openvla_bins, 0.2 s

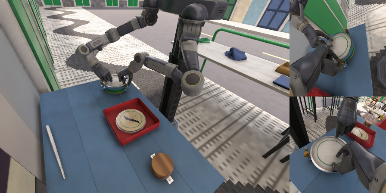R -253 -118 919, 15 56 81, 77 44 -45, 12, tips 19 27 123, 17 65 123, 6 44 71, -10 40 63, -21 40 57. L -124 -89 879, -6 78 63, 90 32 -30, 8, tips 15 -31 124, 15 -64 126, 6 -44 74, -10 -40 66, -21 -39 60. Base. Camera 577, 7 -77 -64

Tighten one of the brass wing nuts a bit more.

128 128 128 128 128 128 59 128 128 128 128 128 128 128 128 129 128 128 128 128 128 128 127 128 128 123 177 168 17 128 128 128 128 128 128 128 128 128 128 128 128 128 128 128 128 128 128
